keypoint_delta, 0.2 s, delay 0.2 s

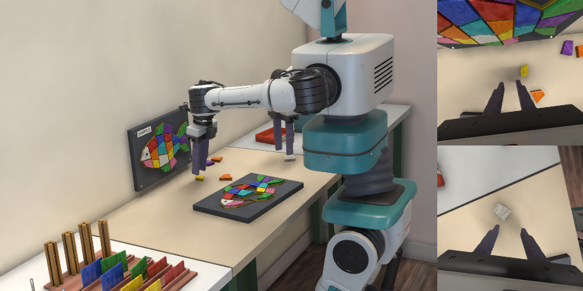R 185 691 2094, -1 100 -1, 47 0 -88, 60. L -119 688 1938, -16 98 8, 48 1 88, 34. Base. Camera 751, -2 30 95, 100 8 0

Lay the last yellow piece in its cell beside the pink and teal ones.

R528508546521499508480499493 L506509548494499505494500505 B500500500
